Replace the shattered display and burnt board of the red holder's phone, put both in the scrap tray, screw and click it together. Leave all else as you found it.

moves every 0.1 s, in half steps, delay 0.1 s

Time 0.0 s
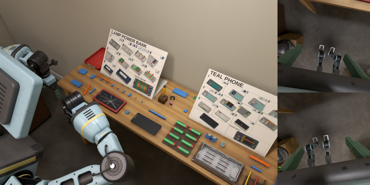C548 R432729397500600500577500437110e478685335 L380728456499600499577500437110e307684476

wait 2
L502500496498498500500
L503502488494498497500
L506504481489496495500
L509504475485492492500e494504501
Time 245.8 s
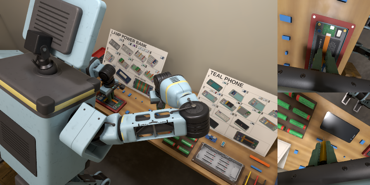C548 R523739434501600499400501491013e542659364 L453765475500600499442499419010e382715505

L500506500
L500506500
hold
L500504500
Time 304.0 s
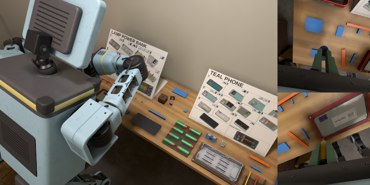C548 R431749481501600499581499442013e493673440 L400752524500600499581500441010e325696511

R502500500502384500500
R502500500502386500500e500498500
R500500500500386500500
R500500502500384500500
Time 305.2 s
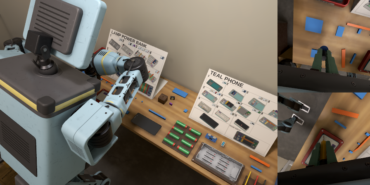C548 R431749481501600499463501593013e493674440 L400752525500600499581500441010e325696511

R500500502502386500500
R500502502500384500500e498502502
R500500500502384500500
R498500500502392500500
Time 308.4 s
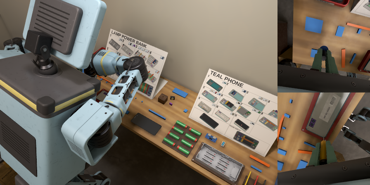C548 R431750481501600500508500400013e493673440 L400752524500600499581500441010e325696511

R498500500
R500496498500494502500
R500496500500454502500
R498498498500410500500e500498500
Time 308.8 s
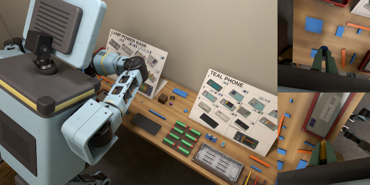C548 R431750481501600500522500402013e493674440 L400752525500600499581500441010e325696511

R500500500500388500500
R500498500502384500500e498498500
R502500500502386500500
R502500498502386500500
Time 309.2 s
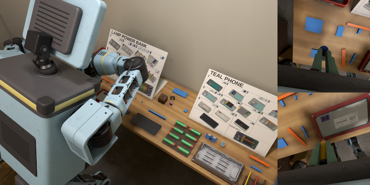C548 R431749481501600500587499451013e493673440 L400752525500600499581500441010e325695511

R500502500500384500500e498500502
R498498502500386498500
R500500500502386498500
R500500498502386500500e504502499
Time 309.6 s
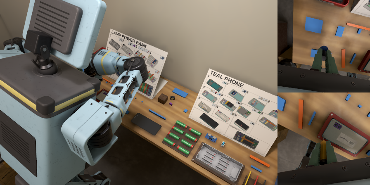C548 R431749481501600500594499534013e493674440 L400752524500600499581500441010e325696511

R502500500500386500500
R502500502500384500500e500498500
R500500502500384500500
R500500500502384500500
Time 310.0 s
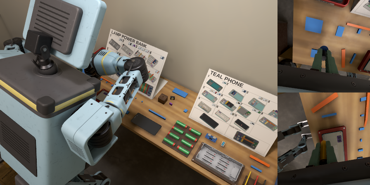C548 R431749481501600499536501593013e493674440 L400752524500600499581500441010e325696511

R498500500502384500500e500498500
R500500500502386500500
R500500500502386500500
R500500500500384500500e500500500
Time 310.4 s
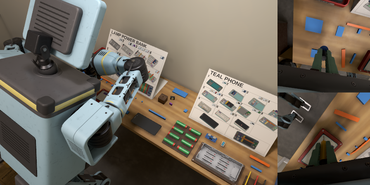C548 R431749481501600499463501593013e493674440 L400752524500600499581500441010e325696511

R500500502500384500500
R500500500502386500500e500498500
R500500500502384500500
R500500500502392500500
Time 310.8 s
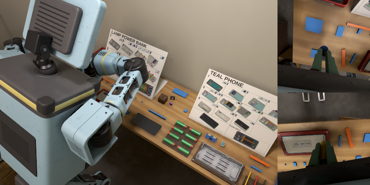C548 R431749481501600499403501522013e493674440 L400752524500600499581500441010e325696511

R500506500500432500500e498502500
R500510500500484500500
R500506500500544500500
R500506498500590500500e502502500
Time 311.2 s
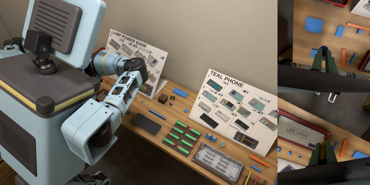C548 R431750481501600499400501498013e493675440 L400752524500600499581500441010e325696511

R500506498500612500500
R500506500498618500500e500502500
R500506500498618500500
R500506500498618500500e500502500
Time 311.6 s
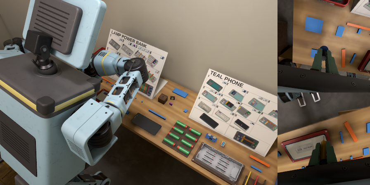C548 R431750481501600500438501578013e493675440 L400752524500600499581500441010e325696511

R500506498498618500500
R500506498498618500500e500500500
R500506498498616500500
R500506498498618500500
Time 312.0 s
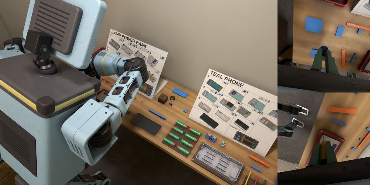C548 R431750481501600500508500600013e493675440 L400752524500600499581500441010e325696511

R502506498498618502500e500502500
R500506498498616502500
R500506498498618500500
R500506498498618500500e498502502
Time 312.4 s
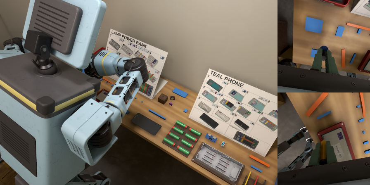C548 R431750481501600500586499551013e493675440 L400752524500600499581500441010e325696511

R498506498498618500500
R498506498498618500500
R500506498498618502500e498502500
R500506498498616502500
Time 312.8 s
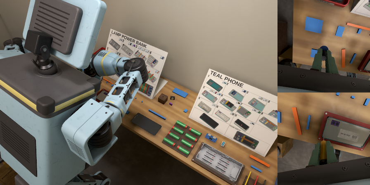C548 R431750481502600500598498478013e493675440 L400752524500600499581500441010e325696511

R500506498498618502500
R500506498498618502500e500504502
R500506498498618502500
R498506498498610500500
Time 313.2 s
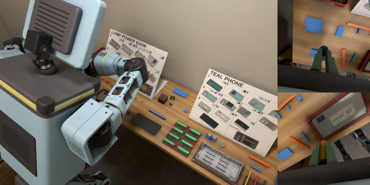C548 R431750481501600500548500412013e493675440 L400752524499600499581500441010e325696511

R498506500498570500500
R498506500498528500500
hold
hold
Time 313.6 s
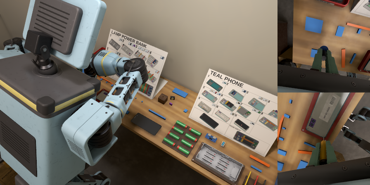C548 R431750481502600499508499400013e493675440 L400752524500600499581500441010e325696511

R498498498
R498494498
R500490500500502502500e502488498
R500488500500494502500
R500490500500452500500
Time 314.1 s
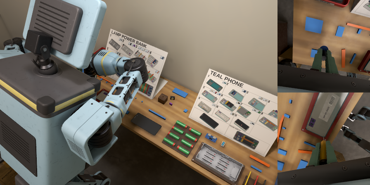C548 R431749481501600499507499400013e493674440 L400752525500600499581500441010e325696511

R500492500500410500500
R500494498502390500500e502496500
R500498498502386500500
R500500500500384500500
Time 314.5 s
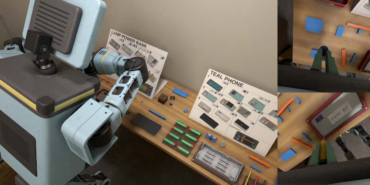C548 R431747481501600500567499426013e494673440 L400752524500600499581500441010e325696511

R502500502500384500500e498500500
R500500500502384500500
R500500500502386500500
R500502500500386500500e498500502
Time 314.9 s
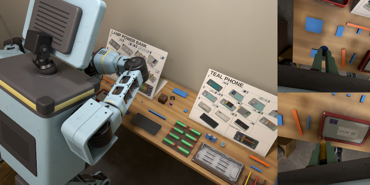C548 R431747481501600500600499492013e494673440 L400752525500600499581500441010e325696511

R502500502500386500500
R502500500502384500500
R500500500502384500500e500498500
R500500500502384500500
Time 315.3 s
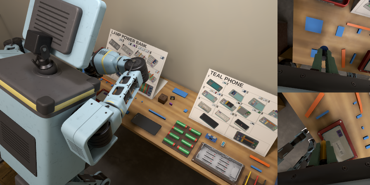C548 R431747481500600499564500577013e494674440 L400752524500600499581500441010e325696511

R500500500502386500500
R500500500502386500500e500500500
R500500500502384498500
R500500500502384498500
